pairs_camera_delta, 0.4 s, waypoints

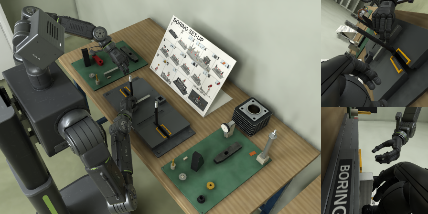R -116 -14 1490, 57 -13 81, -42 -89 16, 18, tips 13 24 104, 19 59 105, 4 50 104, -8 34 50, -19 34 45. L -180 -176 1574, 30 61 73, -62 -46 63, 25, tips 13 -21 104, 20 -58 105, 5 -59 105, -8 -34 55, -18 -33 50. Base. Camera 1162, 0 -65 -76

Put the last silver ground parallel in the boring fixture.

R: position x=-2 y=+0 z=-3 rotation rx=-0.1 ry=-0.2 rz=+0.6 grip=+8 thumb thumb_x=+0 thumb_y=-4 thumb_z=+0 index index_x=+1 index_y=-1 index_z=+0 middle middle_x=+1 middle_y=+6 middle_z=+1 ring ring_x=+0 ring_y=-1 ring_z=+3 little little_x=+1 little_y=-1 little_z=+3 | L: position x=-58 y=-52 z=+53 rotation rx=+12.3 ry=+3.3 rz=-1.7 thumb thumb_x=+0 thumb_y=+0 thumb_z=+0 index index_x=+0 index_y=+1 index_z=+0 middle middle_x=+0 middle_y=+0 middle_z=+1 ring ring_x=+0 ring_y=+0 ring_z=+0 little little_x=+0 little_y=+0 little_z=+0 | base forward=+0 left=+0 turn_left=+0.0
